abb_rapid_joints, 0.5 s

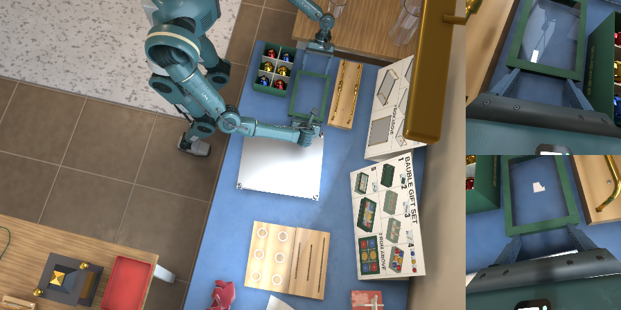R joints 43 23 -39 43 -95 74 -95, 553 -188 28, 2 65 -76, 100 -1 2, 90. L joints 53 13 -65 37 -80 62 -88, 560 59 25, -2 -65 -76, -100 3 0, 90. Torso joints 456. Base. Camera 405 -976 1802, -6 31 -95, 98 19 0
T_ROB_R: MoveAbsJ [43.4,23.5,-38.5,43.4,-95.3,74.3,-94.8], vmax, fine, tool0;
T_ROB_R: g_MoveTo 90.1;
T_ROB_L: MoveAbsJ [53.2,13.3,-65.2,37.1,-79.7,62.3,-88.2], vmax, fine, tool0;
T_ROB_L: g_MoveTo 89.6;
Set_torso [455.8];
Set_base [0.0,0.0,0.0];

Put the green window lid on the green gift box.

T_ROB_R: MoveAbsJ [43.3,24.8,-38.8,48.5,-94.8,75.8,-90.4], vmax, fine, tool0;
T_ROB_R: g_MoveTo 90.0;
T_ROB_L: MoveAbsJ [53.8,15.7,-65.6,43.8,-79.9,62.6,-83.6], vmax, fine, tool0;
Set_base [-0.1,0.1,0.0];
